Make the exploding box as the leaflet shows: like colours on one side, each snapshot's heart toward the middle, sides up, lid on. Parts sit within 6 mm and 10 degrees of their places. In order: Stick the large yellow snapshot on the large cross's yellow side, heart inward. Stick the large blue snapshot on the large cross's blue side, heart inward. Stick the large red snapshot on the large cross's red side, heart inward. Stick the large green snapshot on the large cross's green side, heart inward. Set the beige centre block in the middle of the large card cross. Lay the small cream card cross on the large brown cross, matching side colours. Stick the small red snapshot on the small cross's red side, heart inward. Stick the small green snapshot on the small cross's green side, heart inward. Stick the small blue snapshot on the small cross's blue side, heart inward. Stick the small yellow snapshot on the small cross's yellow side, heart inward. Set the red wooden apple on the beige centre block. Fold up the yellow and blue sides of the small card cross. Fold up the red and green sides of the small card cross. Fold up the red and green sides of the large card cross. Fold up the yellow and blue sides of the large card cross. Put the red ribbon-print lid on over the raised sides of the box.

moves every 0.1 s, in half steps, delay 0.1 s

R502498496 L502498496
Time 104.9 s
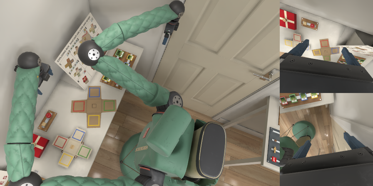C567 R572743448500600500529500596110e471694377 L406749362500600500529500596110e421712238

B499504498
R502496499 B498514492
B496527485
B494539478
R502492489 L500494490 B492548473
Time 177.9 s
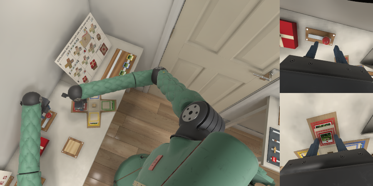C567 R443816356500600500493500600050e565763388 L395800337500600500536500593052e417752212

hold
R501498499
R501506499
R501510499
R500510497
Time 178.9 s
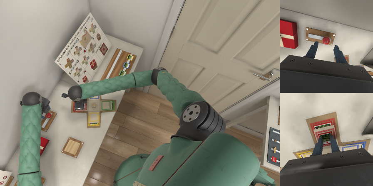C567 R443818356500600500493500600024e565763388 L395800337500600500536500593052e417752212

R506462503500504500500
R529446525500510500500
R555444550500514500500
R574460571500516500500e569462541
R582482579500518500532e579460539
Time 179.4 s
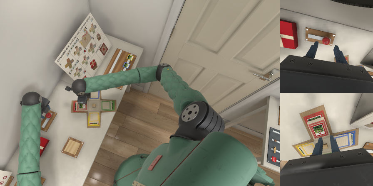C567 R451808363500600500501500600024e572759392 L394800337500600500536500593052e417752212

R584494583500516500500
R584498580500514500500
R582496582501516499500
R582496582501516499500
R582496582500516500500
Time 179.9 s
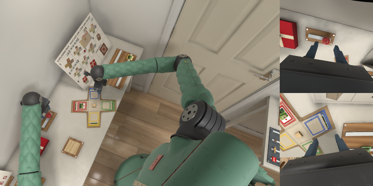C567 R474807386500600500517500599056e597747401 L395800337500600500536500593052e417752212

R585498582500516500500
R585496582500514500500
R584496583500514500500
R579496579500514500500
R575496572501514499500
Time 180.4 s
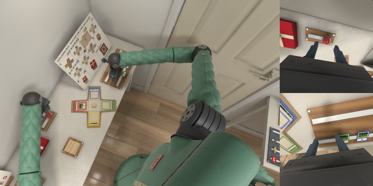C567 R497807408500600500530500595056e620728407 L395800337500600500536500593052e417752212

R556496554501510499500
R536498535500506500500
R519498515500504500500
hold
hold
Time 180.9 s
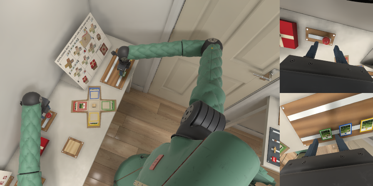C567 R509807419500600500537500593056e630715409 L394800337500600500536500593052e417752212

R500512497500498500500
R500530497500496500500
R500536497
R500530497
R501520496
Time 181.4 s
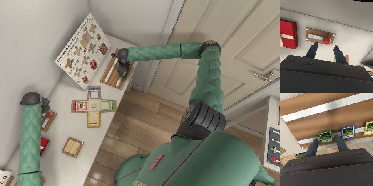C567 R508813419500600500536500593056e629719408 L395800337500600500536500593052e417752212

R503510497
R501500499
hold
R501498499501500501484
hold
hold
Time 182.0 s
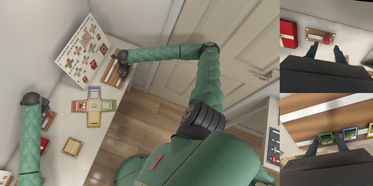C567 R508816419500600500536500593056e628721407 L395800337500600500536500593052e417752212

hold
hold
hold
R500480497500492500500
R500462494500480500500
R495450485501456499500
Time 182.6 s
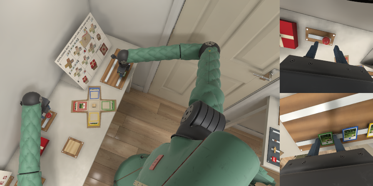C567 R508815419500600500533500594043e629720407 L395800337500600500536500593052e417752212

R491454469500434500500
R486464462500422500500
R486478459500420500500
R483486454500418500500
R482490449500418500500
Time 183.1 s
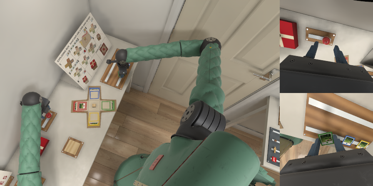C567 R505805412500600500474500597043e627715410 L395800337500600500536500593052e417752212

R479494444500418500500
R476496438500418500500
R475496437500418500500
R476496435500418500500
R477498437500418500500
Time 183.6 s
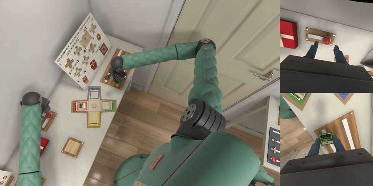C567 R499804397500600500414500551043e621719410 L395800337500600500536500593052e417752212

R477498437500418500500
R476496438500420500500
R476496435500418500500
R476498435500418500500
R477498437500418500500
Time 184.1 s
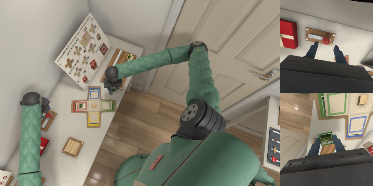C567 R492804380500600500403500476043e612726410 L395800337500600500536500593052e417752212

R478498440500418500500
R480500445500418500500
R483504451500418500500
R485508455500418500500
R485516458500422500500
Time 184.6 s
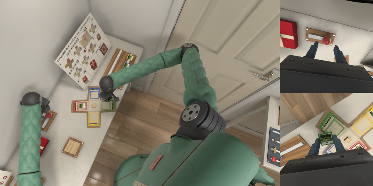C567 R485806364500600500455500411043e600731410 L395800337500600500536500593052e417752212

R486524462500428500500
R491526475500444500500
R497522489500462500500
R501512496500482500500
hold
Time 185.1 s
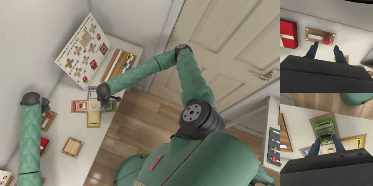C567 R482812358500600500504500400043e594733410 L394800337500600500536500593052e417752212

hold
R501506499
R500518497
R500520497
R500518497
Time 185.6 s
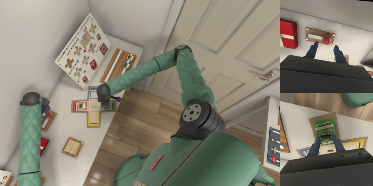C567 R482814358500600500506500400043e594734409 L395800337500600500536500593052e417752212

R500512497
R500506497
hold
R501498499500498500507
hold
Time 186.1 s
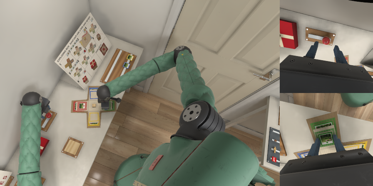C567 R482818358500600500506500400043e594736409 L395800337500600500536500593052e417752212

hold
hold
R500496497
R500490497
R501484499
R501484499
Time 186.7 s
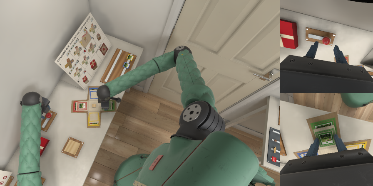C567 R482817358500600500507500400050e594735409 L395800337500600500536500593052e417752212

R501490496501500501474
hold
R501500499
R501506499
R500510497
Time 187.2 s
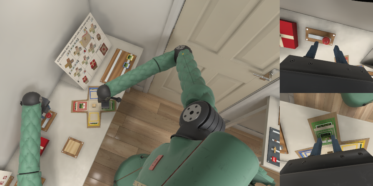C567 R482816358500600501507501400024e594735409 L395800337500600500536500593052e417752212

R500510497
R501508499
hold
hold
R501488499500508500500
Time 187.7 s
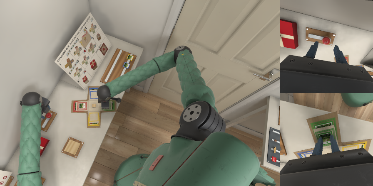C567 R482818358500600500507500400024e594735409 L395800337500600500536500593052e417752212

R503468500500518500500
R509452514500542500500
R515448528500566500500
R519462538500578500500
R519476543500582500532
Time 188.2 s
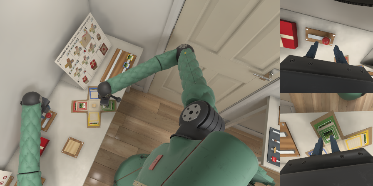C567 R484810361500600500477500403024e598732410 L394800337500600500536500593052e417752212

R521488548500582500500
R522492555500582500500
R525496563500584500500
R527496565500582500500
R530496567501582499500
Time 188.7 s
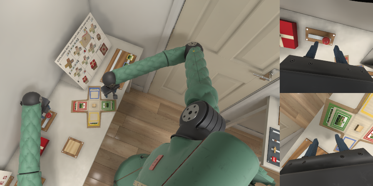C567 R490807376500600500415500447056e609727410 L395800337500600500536500593052e417752212

R530496567501582499500
R530498564501582501500
R530498567501582501500
R530496567500582500500
R527496567500582500500
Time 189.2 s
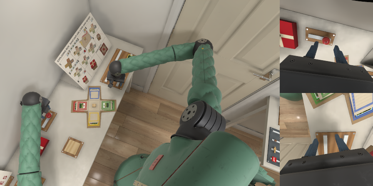C567 R498807395500600500403500523056e620719411 L395800337500600500536500593052e417752212

R528496569500584500500
R528496566500584500500
R530496567501584499500
R530496567500582500500
R530496567500582500500
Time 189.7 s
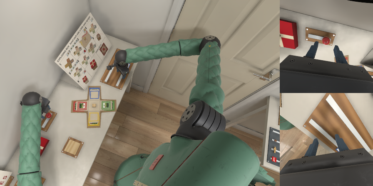C567 R506807413500600500447500585056e627712411 L395800337500600500536500593052e417752212

R528496566500582500500
R527498565503580500500
R527496562503574500500
R521496545500558500500
R515496528500538500500
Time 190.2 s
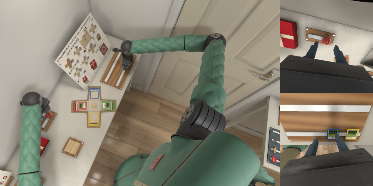C567 R514807433500600500525500597056e632706411 L395800337500600500536500593052e417752212

R507496513500518500500
hold
hold
hold
R499512499
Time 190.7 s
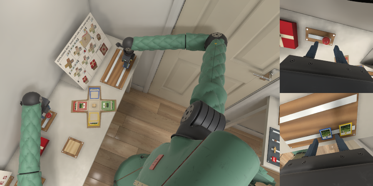C567 R516807436500600500537500593056e632706411 L395800337500600500536500593052e417752211

R496530499503498500500
R497536497
R500530497
R501518499500500500500
R501510496
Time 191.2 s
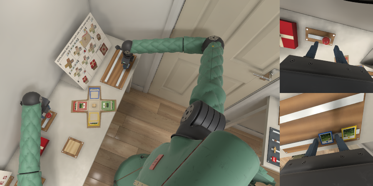C567 R515815436500600501536500593056e630712410 L395800337500600500536500593052e417752212

hold
hold
R501498499500500500484
hold
hold
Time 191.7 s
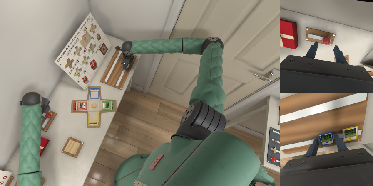C567 R515816436500600500536500593044e630713410 L395800337500600500536500593052e417752212

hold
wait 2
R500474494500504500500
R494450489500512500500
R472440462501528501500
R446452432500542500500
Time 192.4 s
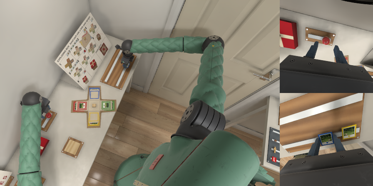C567 R513809435500600500542500591043e630710410 L395800337500600500536500593052e417752211

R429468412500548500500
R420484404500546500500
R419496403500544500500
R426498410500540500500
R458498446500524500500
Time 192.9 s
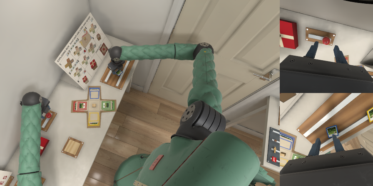C567 R495804413500600500573500568040e619727407 L394800337500600500536500593052e417752212

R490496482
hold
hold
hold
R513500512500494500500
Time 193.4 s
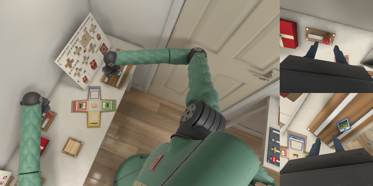C567 R489804407500600500580500560040e615733406 L395800337500600500536500593052e417752212

R527502529500486500500
R541504547500480500500
R551506557500476500520
R545506549500478500500
R530502532500484500500
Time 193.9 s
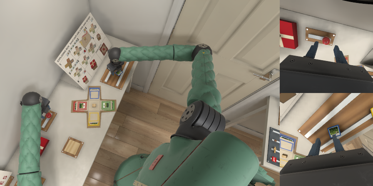C567 R497806416500600500571500570040e621725408 L395800337500600500536500593052e417752212

R514500514
hold
hold
hold
R501496499
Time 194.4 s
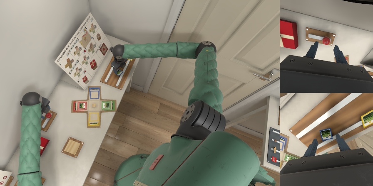C567 R501807421500600500566500575060e624722408 L394800337500600500536500593052e417752212

hold
hold
hold
R498516496495500482500
R497534494492500465495
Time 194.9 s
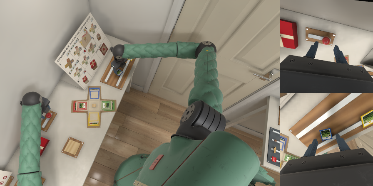C567 R502807421502600500566499575060e624722408 L395800337500600500536500593052e417752212

R497538494494498472500
R501534496
R507524496
R506508497
R504500498
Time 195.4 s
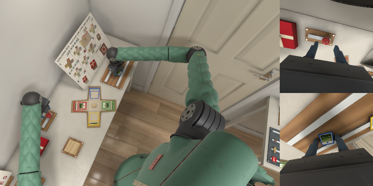C567 R501817420518598495565492576055e614732407 L395800337500600500536500593052e417752212

R501498499500502500485
hold
R500498497500500500500
hold
hold
hold
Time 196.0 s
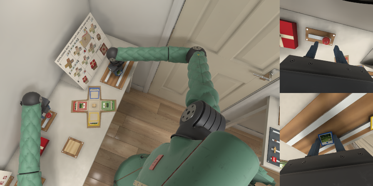C567 R501817420518598495565492576043e614732407 L395800337500600500536500593052e417752212

R500476497499504501500
R496454490497508506500
R477440469497522511500
R454442442497534514500
R436460422500538511500
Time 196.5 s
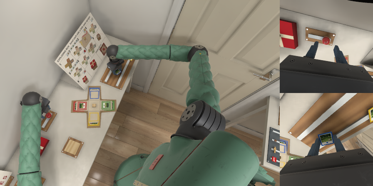C567 R498808416511599492574497568043e616730407 L395800337500600500536500593052e417752212

R427480411504538507500
R426494410506538503500
R426496410506536503500
R426498410507534504500
R429500410509534505500
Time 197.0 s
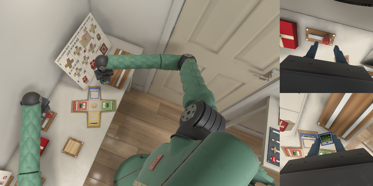C567 R477804394504600494593499538043e604745402 L394800337500600500536500593052e417752212

R432510415507538504500
R440524426507538504500e431560456
R462532453506528503500e453544466
R485532478504516501500
R497518492501508501500
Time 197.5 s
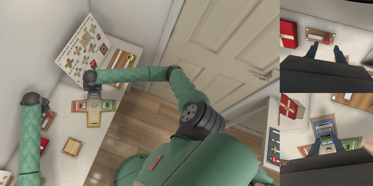C567 R462810376500600500600500508043e588761391 L394800337500600500536500593052e417752212

R500504497
hold
hold
R501506499
R501516499500502500500
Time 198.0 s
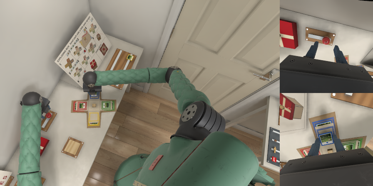C567 R461813376500600500600500506043e587762390 L395800337500600500536500593052e417752212

R503520497
R503518497
R501512499
R500506500
hold
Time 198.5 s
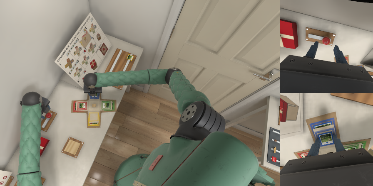C567 R462818376500600500600500505043e588764388 L395800337500600500536500593052e417752212

R500498497500500500510
R501496496500500500507
hold
hold
hold
R501490499
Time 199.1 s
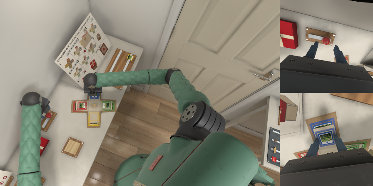C567 R462818376500600500600500505050e588764388 L395800337500600500536500593052e417752212

R500484497
R500484497
R501490499501500499474
hold
R501500499
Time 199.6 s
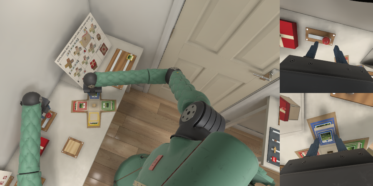C567 R462816376500600500600500505050e588764389 L395800337500600500536500593052e417752212

R500506497
R500510497
R501510499
R503508497
hold
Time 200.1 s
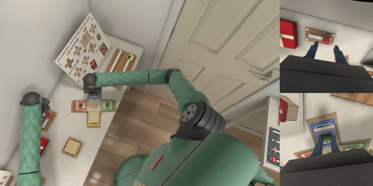C567 R462818376500600500600500505024e587764388 L395800337500600500536500593052e417752212

hold
R501482499500498500500
R507458504500492500500
R528444532500474500500
R552444564500460500500
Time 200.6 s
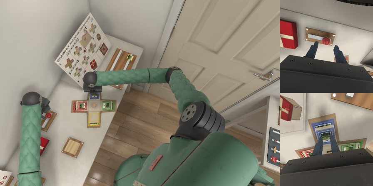C567 R463813377500600500599500510024e588763389 L394800337500600500536500593052e417752212

R568462585500456500500e559422557
R576482597500456500532
R576494597500460500500
R573498598500462500500
R574496599500460500500
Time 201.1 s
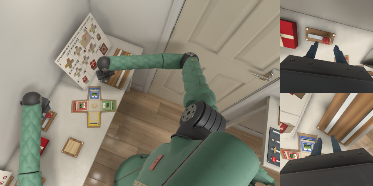C567 R482807402500600500588500548041e606742403 L395800337500600500536500593052e417752212

R574496599500460500500
R577496599500460500500
R577496599501462499500
R578496600501462499500
R577496599500460500500
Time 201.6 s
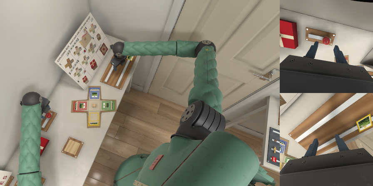C567 R503807429500600500564500577056e623721409 L395800337500600500536500593052e417752212

R574496596501460501500
R570494589501464501500
R554496568501472499500
R535496545501482499500
R517496519500490500500
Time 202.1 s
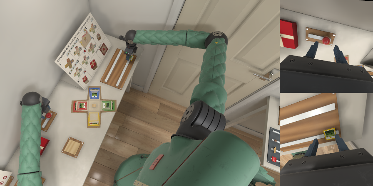C567 R520807451500600500537500593056e632704412 L395800337500600500536500593052e417752211

hold
R503496497
hold
R501500496
R500514497501502499500
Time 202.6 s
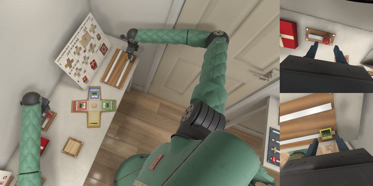C567 R522807453500600500534500594056e633703412 L395800337500600500536500593052e417752211

R499528499501504499500
R499534499
R500530500
R501520499
R501508499501500501500
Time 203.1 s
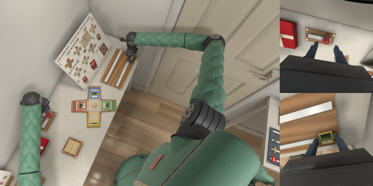C567 R522815453500600500536500593056e631709411 L395800337500600500536500593052e417752212

hold
hold
R503498497500500500484
hold
hold
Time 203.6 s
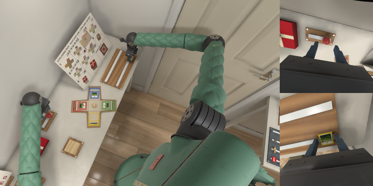C567 R522816453500600500536500593049e631710410 L395800337500600500536500593052e417752211

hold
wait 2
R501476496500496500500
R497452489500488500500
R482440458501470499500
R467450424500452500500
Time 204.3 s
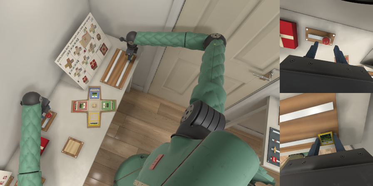C567 R521810452500600500529500596043e632705412 L395800337500600500536500593052e417752211

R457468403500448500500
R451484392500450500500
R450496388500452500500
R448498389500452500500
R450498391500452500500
